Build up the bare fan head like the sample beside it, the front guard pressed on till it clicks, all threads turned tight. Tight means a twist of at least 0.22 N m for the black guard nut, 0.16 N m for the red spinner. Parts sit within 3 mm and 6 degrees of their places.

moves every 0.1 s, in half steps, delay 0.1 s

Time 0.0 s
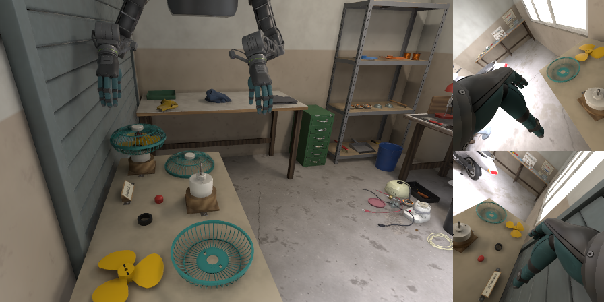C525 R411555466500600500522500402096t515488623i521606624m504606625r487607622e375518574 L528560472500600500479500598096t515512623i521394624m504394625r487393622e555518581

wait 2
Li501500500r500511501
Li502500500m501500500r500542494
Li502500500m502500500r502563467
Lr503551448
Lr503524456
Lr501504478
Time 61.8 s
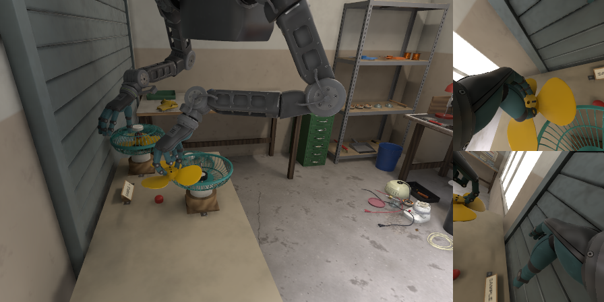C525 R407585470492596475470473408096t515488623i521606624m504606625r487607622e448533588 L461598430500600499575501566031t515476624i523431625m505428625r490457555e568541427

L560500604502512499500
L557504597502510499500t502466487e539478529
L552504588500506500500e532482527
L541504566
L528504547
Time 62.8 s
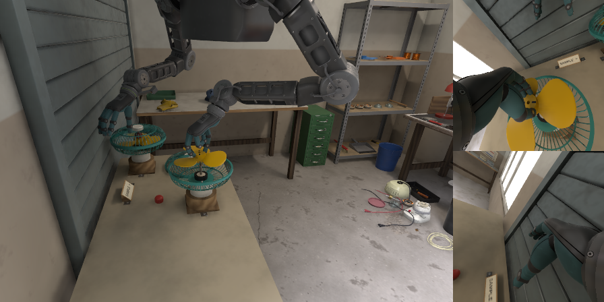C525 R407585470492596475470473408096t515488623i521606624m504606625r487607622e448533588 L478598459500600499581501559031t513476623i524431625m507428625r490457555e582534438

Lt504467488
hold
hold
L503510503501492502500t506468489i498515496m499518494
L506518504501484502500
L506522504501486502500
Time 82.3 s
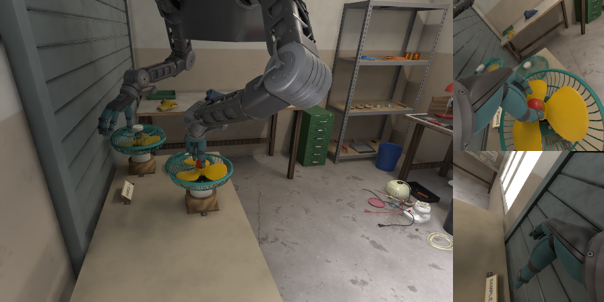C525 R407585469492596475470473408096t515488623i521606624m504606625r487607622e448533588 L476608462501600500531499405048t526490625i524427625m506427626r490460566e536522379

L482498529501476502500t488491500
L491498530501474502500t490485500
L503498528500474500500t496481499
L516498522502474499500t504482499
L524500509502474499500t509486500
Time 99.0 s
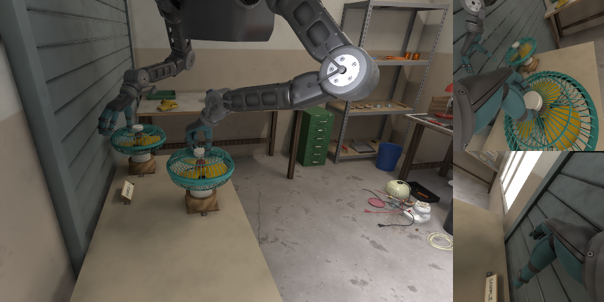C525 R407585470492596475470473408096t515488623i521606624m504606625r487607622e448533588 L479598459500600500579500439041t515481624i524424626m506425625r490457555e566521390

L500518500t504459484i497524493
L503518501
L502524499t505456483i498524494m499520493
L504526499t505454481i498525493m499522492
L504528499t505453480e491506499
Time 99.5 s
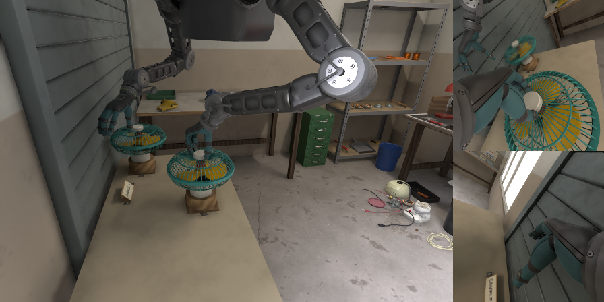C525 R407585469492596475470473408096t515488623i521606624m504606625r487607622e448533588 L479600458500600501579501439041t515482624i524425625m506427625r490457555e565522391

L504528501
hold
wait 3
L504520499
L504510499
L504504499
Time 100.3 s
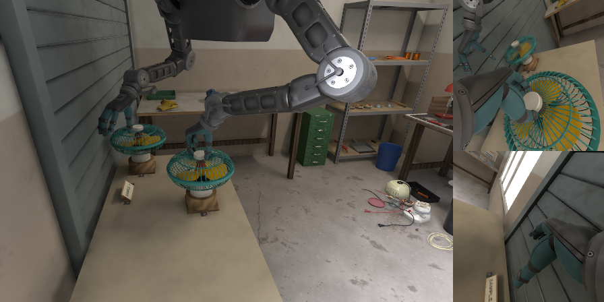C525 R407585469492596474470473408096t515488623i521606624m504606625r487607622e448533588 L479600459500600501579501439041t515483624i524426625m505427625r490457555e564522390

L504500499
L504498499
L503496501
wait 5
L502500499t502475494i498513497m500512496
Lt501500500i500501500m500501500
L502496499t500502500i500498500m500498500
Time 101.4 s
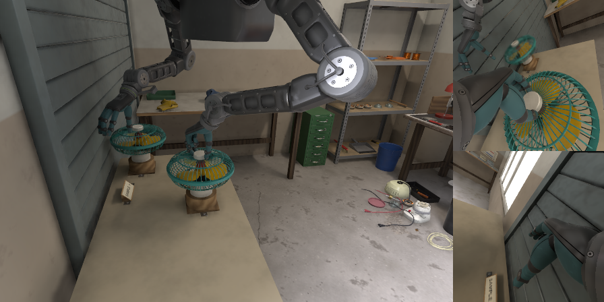C525 R407585470492596475470473408096t515488623i521606624m504606625r487607622e448533588 L479600458500600500579500439042t515482624i524425625m505426625r490457555e565522390

L502490499t500504500i500496500m500496500
L502476499t500510500i500490500m500490500r500501503
L498460501t500518500i500481500m501480500r500502506
L488436502t500513500i500487500m501485500r500502508
L475416506t500506500i500495500m501493500r500502506
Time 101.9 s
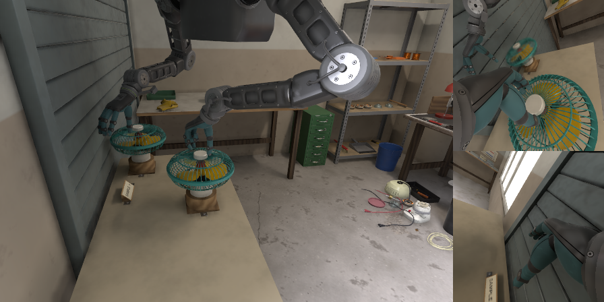C525 R407585470492596475470473408096t515488623i521606624m504606625r487607622e448533588 L479594459500600500579500439072t515497624i524408626m505410626r490459560e565521389

L460414513r500501504
L449426517r500500503
L453450516
L466470511
L483488506
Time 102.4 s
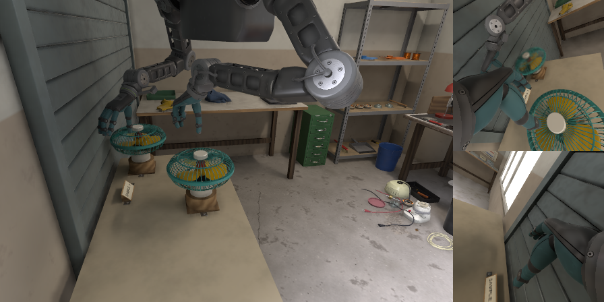C525 R407585470492596475470473408096t515488623i521606624m504606625r487607622e448533588 L469576462500600500579500439077t515499624i524407626m506407626r490460566e558525388

L494496502
hold
hold
hold
hold
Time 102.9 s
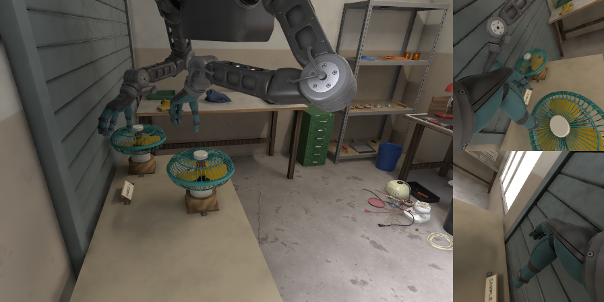C525 R407585470492596475470473408096t515488623i521606624m504606625r487607622e448533588 L467575462500600500579500439077t515499624i524407626m506407626r490460566e555526388

hold
hold
hold
hold
hold
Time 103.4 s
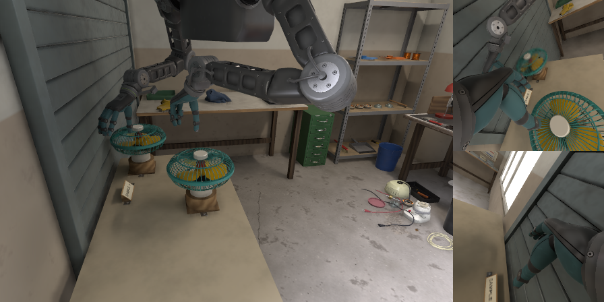C525 R407585470492596475470473408096t515488623i521606624m504606625r487607622e448533588 L468575462500600500579500439077t515499624i524407626m506407626r490460566e555526389

done
